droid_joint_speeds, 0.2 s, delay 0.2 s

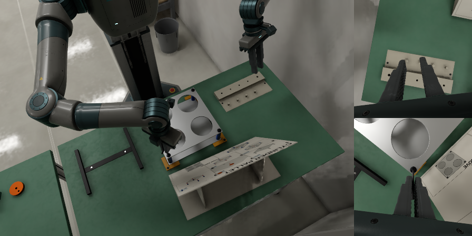R joints 82 24 -82 87 -99 95 -60, 664 -106 169, 1 -2 -100, 85 52 0, 6. L joints 89 71 -92 130 -112 83 79, 529 389 201, 32 10 -94, 31 -95 0, 29. Torso joints 800. Base. Camera 1015 -159 1013, -46 15 -87, 44 90 -7

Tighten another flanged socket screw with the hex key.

[0.02, -0.01, 0.00, 0.00, 0.02, 0.01, -0.07, 1.00, 0.00, 0.00, 0.00, 0.00, 0.00, 0.00, 0.00, 0.78, 0.000, 0.000, 0.000, 0.00]
